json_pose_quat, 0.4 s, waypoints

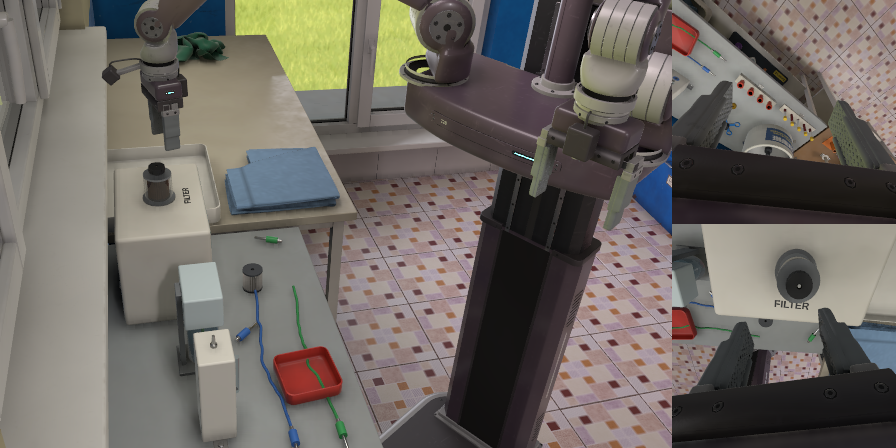R 422 -543 365, -1 1 -100, -29 -96 0, 64. L 340 235 546, 0 0 -100, 0 100 0, 94. Base. Camera 1147 528 1019, -63 -54 -55, -68 73 6
{"right": {"position": [0.422, -0.543, 0.365], "rotation": [0.003, -0.990, 0.144, 0.004], "gripper": 0.064}, "left": {"position": [0.340, 0.235, 0.546], "rotation": [0.000, 0.000, -1.000, 0.000], "gripper": 0.094}, "base": [0.000, 0.000, 0.000]}

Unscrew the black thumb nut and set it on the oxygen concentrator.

{"right": {"position": [0.428, -0.578, 0.340], "rotation": [-0.003, -0.961, 0.276, -0.003]}}
